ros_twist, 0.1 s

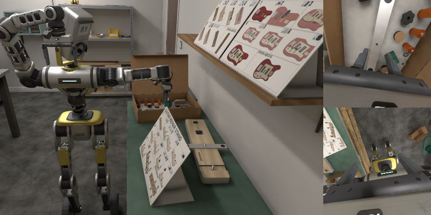R 278 22 512, 0 0 -100, 0 -100 0, 110. L -194 586 120, 0 0 -100, -100 -10 0, 48. Base. Camera 1365 329 783, -90 13 -42, 13 99 4

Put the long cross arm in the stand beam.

right_twist: {linear: {x: 0.000, y: 0.000, z: 0.000}, angular: {x: 0.00, y: 0.00, z: 0.00}}
right_gripper: {position: 0.110}
left_twist: {linear: {x: 0.000, y: 0.000, z: -0.111}, angular: {x: 0.00, y: 0.00, z: 0.00}}
left_gripper: {position: 0.048}
cmd_vel: {linear: {x: 0.000, y: 0.000}, angular: {z: 0.00}}
